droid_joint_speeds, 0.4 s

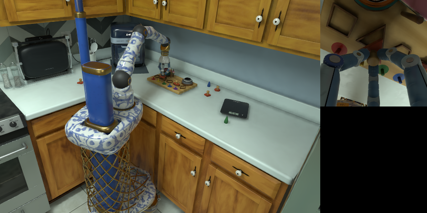R joints -5 43 -17 76 12 65 96, 609 -48 86, -2 0 -100, -33 -94 0, 16, tips 0 -16 146, 13 7 146, -14 8 146. Torso joints 580. Base. Camera -1049 -700 795, 81 32 -50, 40 -92 4

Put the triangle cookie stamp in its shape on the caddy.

[0.00, 0.09, -0.02, -0.13, 0.01, 0.04, 0.08, 0.99, 0.000, 0.000, 0.000, 0.000, 0.000, 0.000, 0.000, 0.000, 0.000, 0.000, 0.000, 0.000, 0.000]
